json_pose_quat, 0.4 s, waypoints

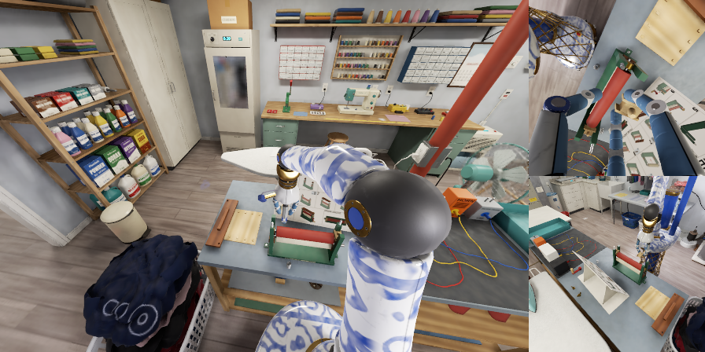R 458 147 1098, 1 -1 -100, 100 -1 1, 35, tips 0 -33 147, 20 10 152, -19 9 151. Base. Camera 24 163 1625, 77 11 -63, 14 -99 0
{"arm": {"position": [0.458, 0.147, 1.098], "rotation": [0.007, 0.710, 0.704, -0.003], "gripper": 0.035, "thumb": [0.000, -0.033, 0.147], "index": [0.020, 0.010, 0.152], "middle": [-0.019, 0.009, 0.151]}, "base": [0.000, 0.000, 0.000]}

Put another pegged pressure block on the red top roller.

{"arm": {"position": [0.443, 0.191, 1.057], "rotation": [0.003, 0.709, 0.705, -0.001], "gripper": 0.020, "thumb": [0.000, -0.032, 0.146], "index": [0.012, 0.008, 0.150], "middle": [-0.012, 0.008, 0.149]}}
